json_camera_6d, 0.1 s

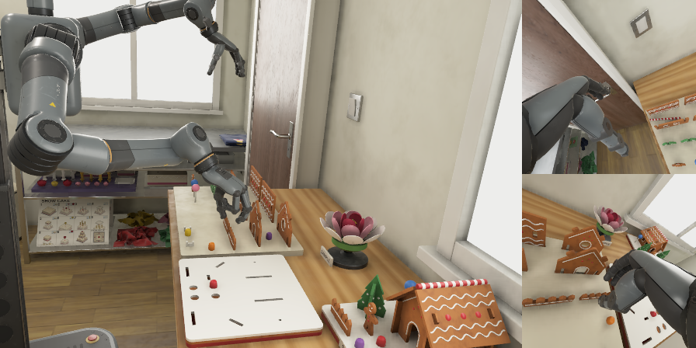R -76 106 1072, -2 94 34, 94 14 -32, 31, tips 16 23 124, 26 70 125, 6 70 124, -13 40 66. L -121 -351 1421, -8 95 29, -88 7 -47, 96, tips 17 13 122, 29 -106 123, 6 -107 125, -18 -107 121. Base. Camera 513, 8 -95 -29
{"right": {"position": [-0.076, 0.106, 1.072], "rotation": [0.349, -0.314, 0.883, 0.937, 0.136, -0.322], "gripper": 0.031, "thumb": [0.016, 0.023, 0.124], "index": [0.026, 0.070, 0.125], "middle": [0.006, 0.070, 0.124], "ring": [-0.013, 0.040, 0.066]}, "left": {"position": [-0.121, -0.351, 1.421], "rotation": [0.464, 0.290, -0.837, -0.882, 0.070, -0.465], "gripper": 0.096, "thumb": [0.017, 0.013, 0.122], "index": [0.029, -0.106, 0.123], "middle": [0.006, -0.107, 0.125], "ring": [-0.018, -0.107, 0.121]}, "base": [0.000, 0.000, 0.000]}

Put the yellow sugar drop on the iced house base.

{"right": {"position": [-0.126, 0.103, 1.089], "rotation": [0.206, -0.311, 0.928, 0.977, 0.115, -0.179], "gripper": 0.030, "thumb": [0.016, 0.023, 0.124], "index": [0.025, 0.070, 0.125], "middle": [0.006, 0.070, 0.124], "ring": [-0.013, 0.040, 0.066]}, "left": {"position": [-0.121, -0.351, 1.421], "rotation": [0.464, 0.290, -0.837, -0.882, 0.070, -0.465], "gripper": 0.096, "thumb": [0.017, 0.013, 0.122], "index": [0.029, -0.106, 0.123], "middle": [0.006, -0.107, 0.125], "ring": [-0.018, -0.107, 0.121]}, "base": [0.000, 0.000, 0.000]}
